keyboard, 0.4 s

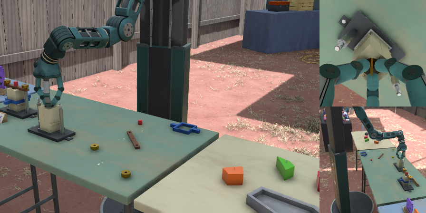R -383 434 1299, -1 100 1, 92 2 -38, 12, tips 0 -14 152, 11 6 152, -14 8 152. Base. Camera 555, 1 32 95, 100 -2 0

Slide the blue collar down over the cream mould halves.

> r5 z4 middle 1 -1 0
